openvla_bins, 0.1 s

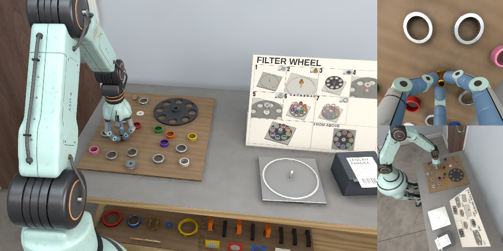R -228 34 1236, 2 78 62, -94 -19 27, 9, tips 0 -11 146, 12 7 146, -11 6 146. Base. Camera 829, -2 -78 -63

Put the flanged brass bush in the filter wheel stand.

128 128 128 128 128 128 0 128 128 129 128 128 128 128 128 128 128 128 128
